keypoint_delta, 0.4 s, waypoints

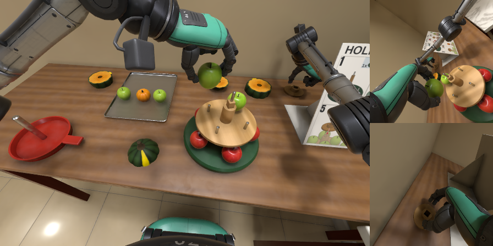R 487 377 524, 10 96 24, 97 -4 -24, 50, tips 15 14 125, 23 79 125, 7 79 125, -10 40 66, -21 39 59. L 53 181 284, 21 93 31, -95 27 -15, 47, tips 15 -15 124, 24 -76 125, 6 -77 125, -10 -42 56, -22 -42 51. Base. Head 4 44. Camera 432, -1 78 62, 100 1 0

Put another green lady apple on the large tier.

R500500500496500501505499499t500499500i500500500r500500499l500500500 L579502467525497500499503482t501485498i499507499m500507498r500500500l500500500 B500500500
